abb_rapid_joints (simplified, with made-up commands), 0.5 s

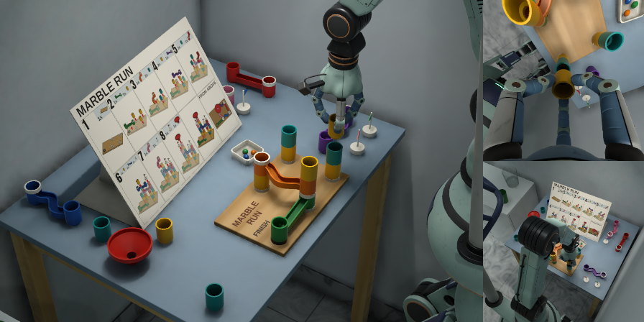R joints -3 9 136 -1 26 59, 312 21 170, 1 0 -100, 57 -82 0, 27, tips 0 -22 144, 19 10 144, -18 11 144. Torso joints 272. Base. Camera -347 1207 1202, 47 -60 -65, -80 -61 -1
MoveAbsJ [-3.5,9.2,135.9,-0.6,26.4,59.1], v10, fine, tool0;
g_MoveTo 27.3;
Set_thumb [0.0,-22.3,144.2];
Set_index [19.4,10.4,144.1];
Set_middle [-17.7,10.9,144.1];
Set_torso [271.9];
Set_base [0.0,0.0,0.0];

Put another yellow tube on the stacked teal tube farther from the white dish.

MoveAbsJ [-2.8,12.1,136.6,1.7,22.7,56.3], v40, fine, tool0;
g_MoveTo 12.4;
Set_thumb [0.0,2.2,131.0];
Set_index [-13.1,-6.0,121.2];
Set_middle [11.8,-8.7,122.1];
